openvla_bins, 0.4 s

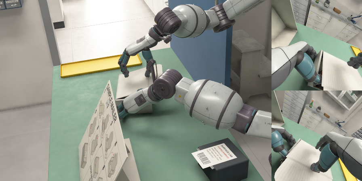R 3 -74 1498, -3 86 50, -100 -5 2, 66, tips 20 13 153, 30 99 155, 6 99 154. L -9 53 1438, -6 15 99, 84 -53 13, 87, tips 22 -5 153, 30 -111 155, 6 -112 154. Base. Camera 1675, -9 -86 -50

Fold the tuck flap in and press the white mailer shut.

119 125 127 127 148 94 127 128 130 128 128 128 128 128 128 128 128 128 128 128 128 128 153 127 127 128 128 128 128 128 128 128 128 128 128
